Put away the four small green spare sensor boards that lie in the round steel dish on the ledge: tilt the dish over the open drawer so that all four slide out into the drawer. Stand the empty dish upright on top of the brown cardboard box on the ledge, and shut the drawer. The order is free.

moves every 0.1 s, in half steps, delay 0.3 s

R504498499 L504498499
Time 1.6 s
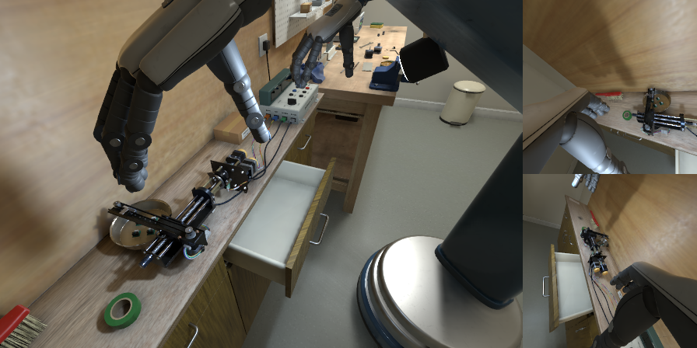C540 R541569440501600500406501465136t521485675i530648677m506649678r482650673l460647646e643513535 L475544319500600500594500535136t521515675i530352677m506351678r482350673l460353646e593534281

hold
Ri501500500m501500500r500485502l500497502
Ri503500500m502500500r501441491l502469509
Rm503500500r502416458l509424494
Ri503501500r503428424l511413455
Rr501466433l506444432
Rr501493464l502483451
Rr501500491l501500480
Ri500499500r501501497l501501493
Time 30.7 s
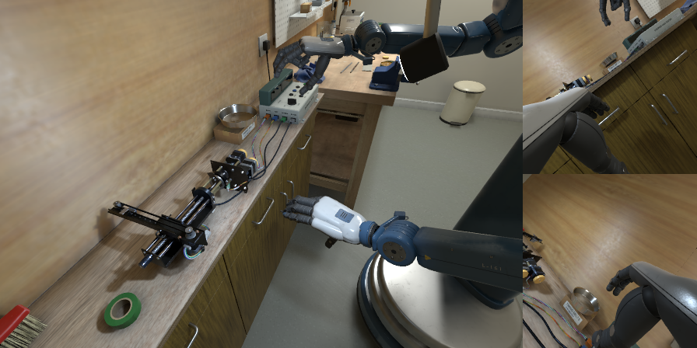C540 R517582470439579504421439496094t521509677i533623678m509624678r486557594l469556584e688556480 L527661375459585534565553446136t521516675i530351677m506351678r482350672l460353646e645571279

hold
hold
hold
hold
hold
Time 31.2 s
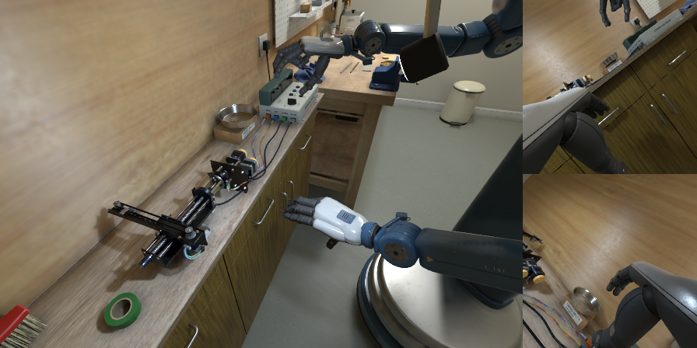C540 R517582470439579504421439496094t521509677i533623678m509624678r486557594l469556584e688556480 L527661374459585534565553446136t521516675i530351677m506351678r482350672l460353646e646571278

hold
hold
hold
hold
hold
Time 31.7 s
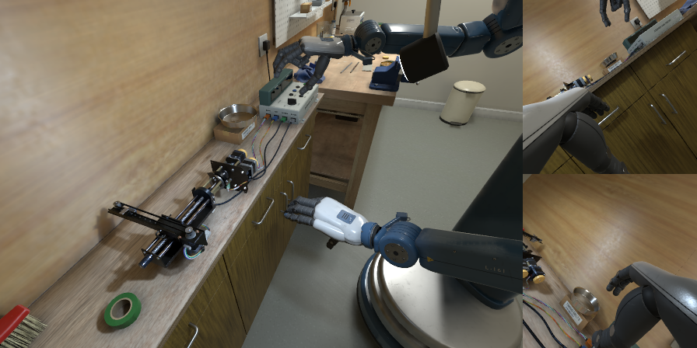C540 R517582470439579504421439496094t521509677i533623678m509624678r486557594l469556584e688556480 L527661374459585534565553446136t521516675i530351677m506351678r482350672l460353646e646571278

done
